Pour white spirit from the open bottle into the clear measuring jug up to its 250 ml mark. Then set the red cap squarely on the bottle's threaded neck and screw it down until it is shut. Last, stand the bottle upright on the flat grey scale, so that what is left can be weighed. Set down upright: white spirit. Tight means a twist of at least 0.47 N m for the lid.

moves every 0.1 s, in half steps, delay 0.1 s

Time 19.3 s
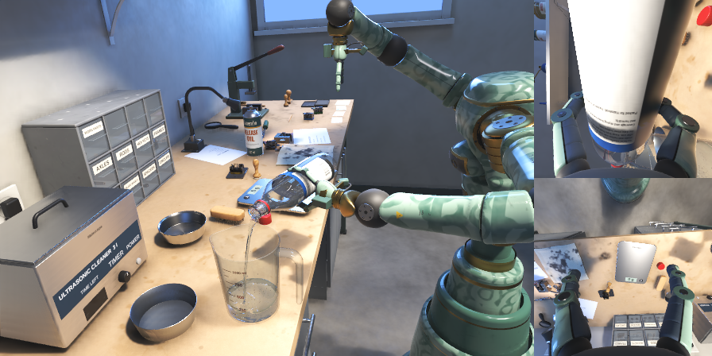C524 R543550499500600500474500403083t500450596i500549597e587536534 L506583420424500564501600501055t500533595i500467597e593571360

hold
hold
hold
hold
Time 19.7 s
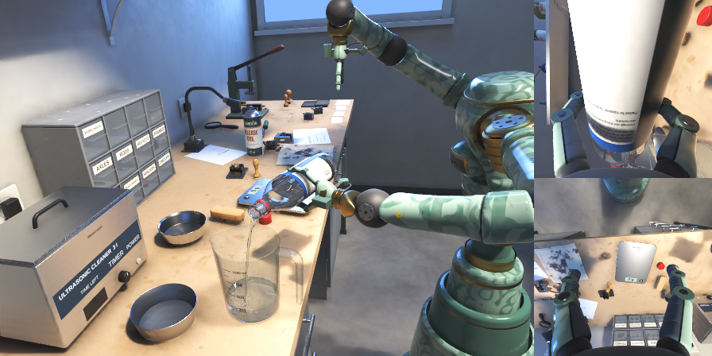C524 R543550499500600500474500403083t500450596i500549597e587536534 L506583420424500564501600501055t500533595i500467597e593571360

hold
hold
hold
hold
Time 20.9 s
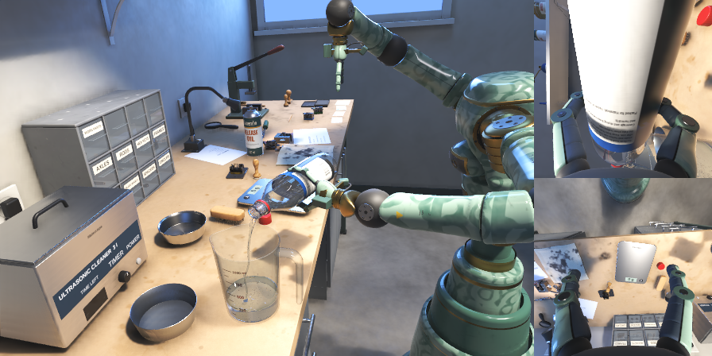C524 R543550499500600500474500403083t500450596i500549597e587536534 L506583420424500564501600501055t500533595i500467597e593571360

hold
hold
hold
hold
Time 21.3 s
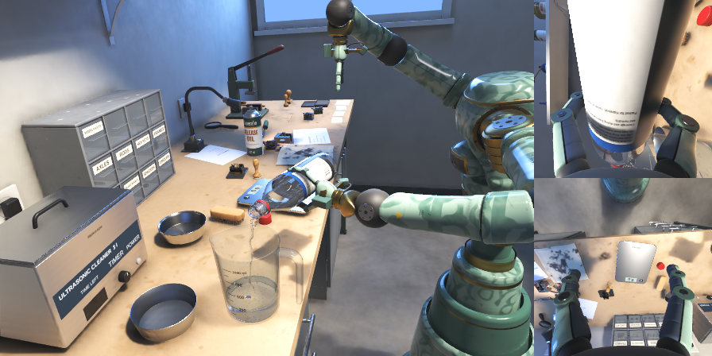C524 R543550499500600500474500403083t500450596i500549597e587536534 L506583420424500564501600501055t500533595i500467597e593571360

hold
hold
hold
hold
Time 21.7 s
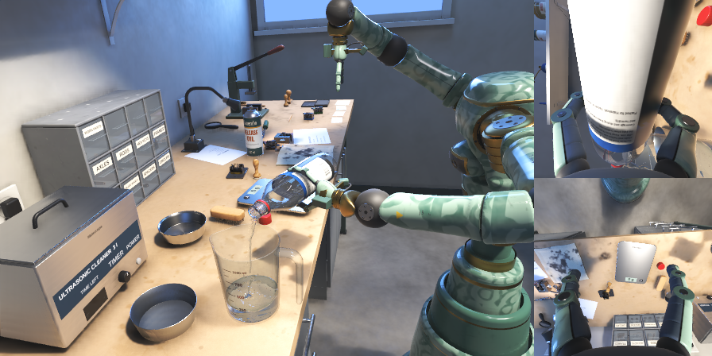C524 R543550499500600500474500403083t500450596i500549597e587536534 L506583420424500564501600501055t500533595i500467597e593571360

hold
hold
hold
hold
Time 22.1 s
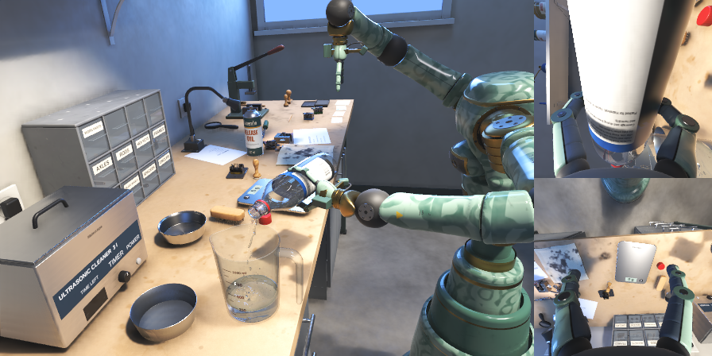C524 R543550499500600500474500403083t500450596i500549597e587536534 L506583420424500564501600501055t500533595i500467597e593571360

R500504500499506503500t500505500i500492500 L503500501498500501500
R497510497498512505500t500512500i500488500 L503502503497500503500
R490518493498522505500t500512500i500489500e499500498 L503502503497500503500
R484524490497530508500t500510499i500490499 L503504503495500504500
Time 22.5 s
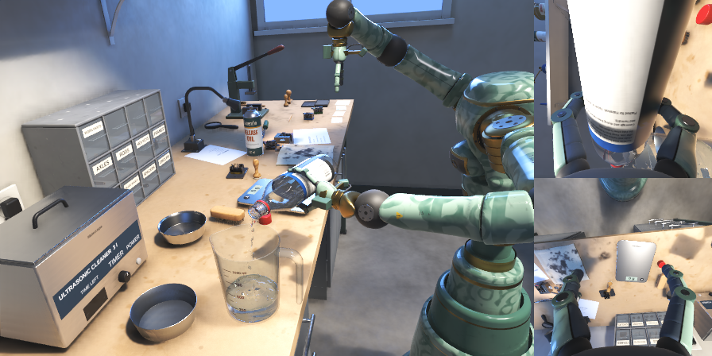C524 R542552498498600499468499405070t500459597i500540597e587536535 L506584420424500564499600500055t500533595i500467597e593571360

R478532486494540511500t500507500i500496500 L503508503490500507500
R473542484493550514500t500505500i500496500 L503512503487500510500
R470544483491554513500t500499501i500492500 L503516503482500515500
R471544480487554515500t500512500i500472495 L503516503480500518500
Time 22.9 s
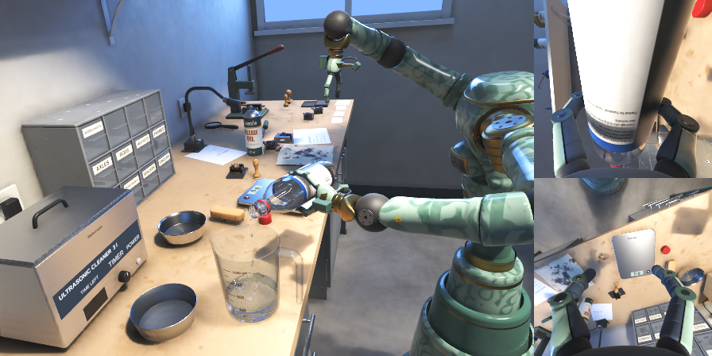C524 R536560494489599498439491421054t500468597i500533597e585539535 L506586420424500565493599492055t500533595i500467597e592572360

R469546479487554515500t500501500i500499500 L503508503478500519500
R469546481486554513500i500507500e489516494 L504500505477502522500
R469546481484554514500t500495499e489516494 L505496506475502522500
R469546481482552513500e488516492 L506496508473502523500
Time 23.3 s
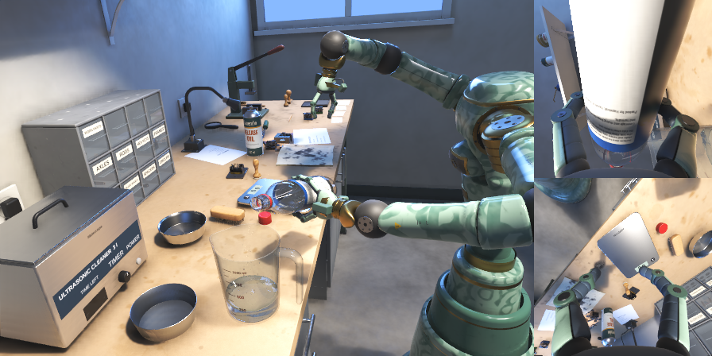C524 R529569490479598495417479448043t500470597i500525597e584542535 L506588420424499565480595477055t500533595i500467597e592572360

R470546478479552512500e485522491 L504494509473502523500
R470544478477552513500e484522490 L503494507474502525500
R469546481477552513500 L505496506474502525500
R469546481476552511500 L505500506473502523500
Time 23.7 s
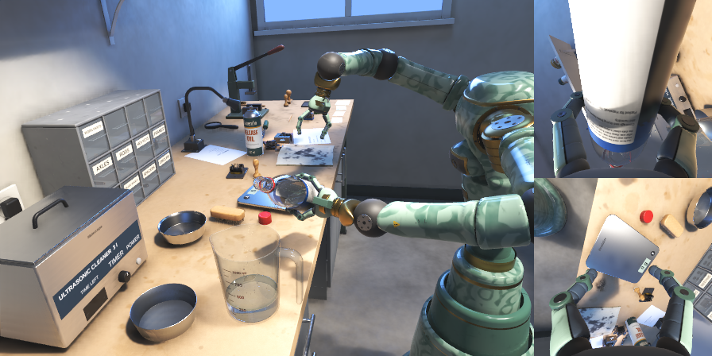C524 R521580485465593491407465493052t500468596i500531597e580547533 L507588422425499566461581457055t500533595i500467597e591572361

R469546481474550510500 L505500506473500523500
R469544481472550511500 L505500506474500525500
R469546481472550511500 L505500506474502525500
R469546481469548510500 L503502507471502524500
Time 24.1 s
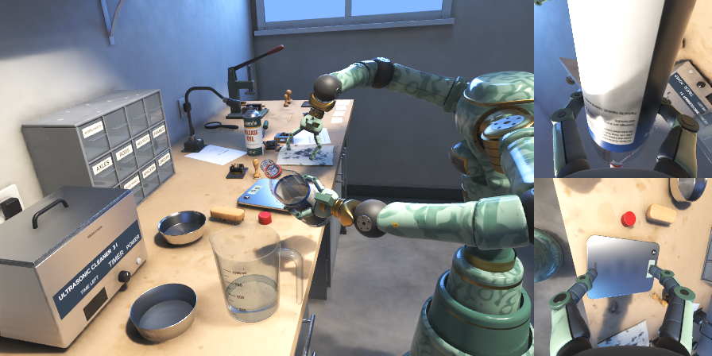C524 R513591480454588489415461535052t500468596i500531597e577553530 L507588423426498567447562443055t500533595i500467597e591573361

R469546481467548509500 L503502507473502523500
R469546481467548509500 L505502506473502523500
R469546481467546509500e484534474 L505502506474502525500
R471544480464544508500e488534473 L506502508474502525500
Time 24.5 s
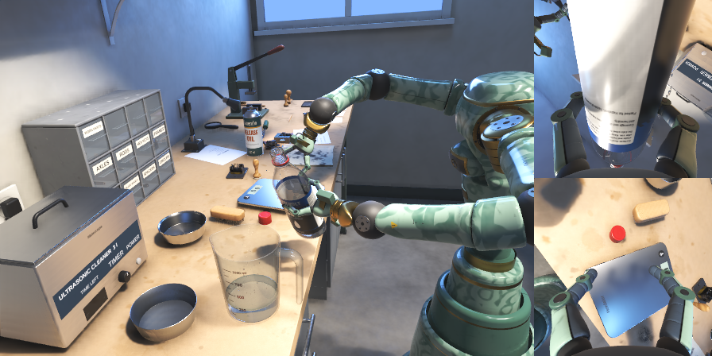C524 R505601476444582486437469571052t500468596i500531597e574560526 L507589423427499569436538433054t500532595i500467597e590573361

R471544480464542508500 L506502508473502523500
R472542482464540508500 L505502506473502523500
R476536485468534506500 L503502507473502523500
R482530489473526503500 L503502507477502522500
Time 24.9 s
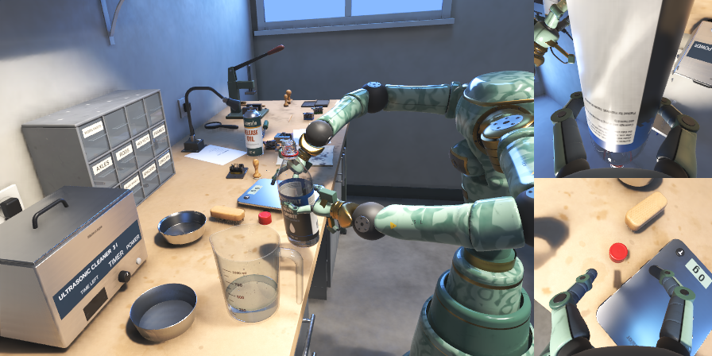C524 R499610472436575484461485591052t500468596i500531597e572567522 L508590424428500570431515429054t500532595i500467597e590573361

R488520492481518502500 L504500505486500513500
R493510494488512503500
R499504498495506502500 L505498502
hold
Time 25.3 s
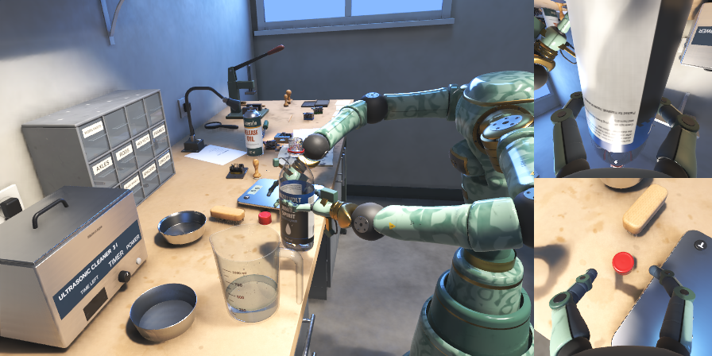C524 R495615470432571483475499597052t500468596i500531597e571573519 L508591425429500570430500429054t500532595i500467597e590573361

hold
hold
hold
hold
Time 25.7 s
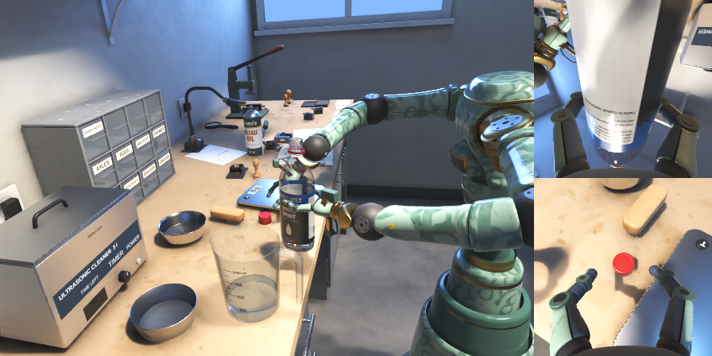C524 R495615469431571483476500597052t500468596i500531597e571573519 L508591425429500570430500429054t500532595i500467597e590573361

R506496504
hold
hold
hold
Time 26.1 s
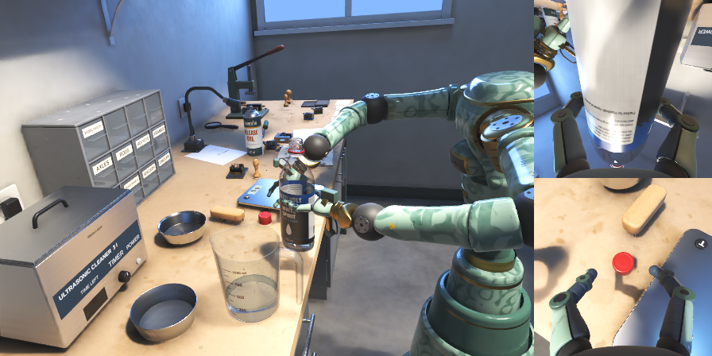C524 R495615470431571483476500597052t500468596i500531597e571573519 L508591425429500570430500429054t500532595i500467597e590573361

L503496503502500499500
L503496503505500496500
L503496501509500491500
L502496499513500490500
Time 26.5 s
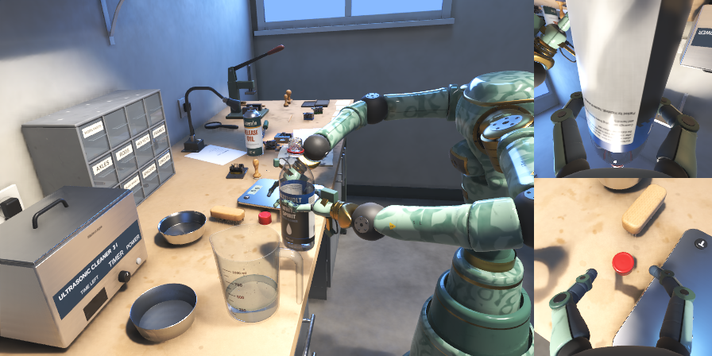C524 R495615470431571483476500597052t500468596i500531597e571573519 L508591425429500570430504429054t500532595i500467597e590573361

L502494499518498485500
L502494499522498481500
L504494498525498478500
L503492497527498477500
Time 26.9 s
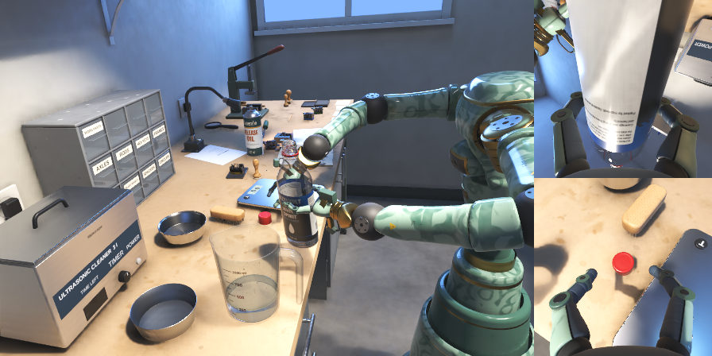C524 R495615470431571483475500597052t500468596i500531597e571573519 L507590424428499569432520430054t500532595i500467597e590573361

L501492497527498477500
L502492499527498477500
L502494499527498477500
L501494497526498475500
